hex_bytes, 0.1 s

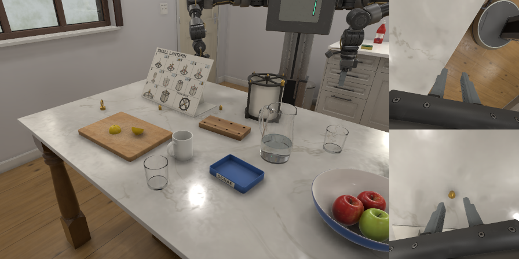R 25 558 1631, 0 100 0, 92 0 -40, 38. L 701 443 1262, 1 100 0, 40 0 92, 28. Base. Camera 622, 0 48 87, 100 0 0

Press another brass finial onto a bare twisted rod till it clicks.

80B7F3889800800800A84800800800800800800BEC800800800
